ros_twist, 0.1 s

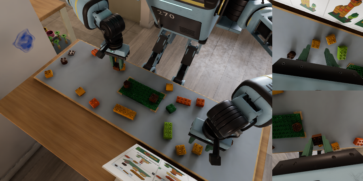R 460 -118 82, -2 -1 -100, 16 -99 1, 30. L 604 338 70, 0 0 -100, 8 -100 0, 48. Base. Camera 877 240 660, -49 -29 -82, -53 85 1

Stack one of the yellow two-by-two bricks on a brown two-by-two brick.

right_twist: {linear: {x: 0.049, y: 0.227, z: 0.006}, angular: {x: -0.01, y: 0.02, z: -0.19}}
right_gripper: {position: 0.000}
left_twist: {linear: {x: 0.008, y: 0.009, z: -0.051}, angular: {x: 0.00, y: 0.00, z: 0.00}}
left_gripper: {position: 0.048}
cmd_vel: {linear: {x: 0.000, y: 0.000}, angular: {z: 0.00}}
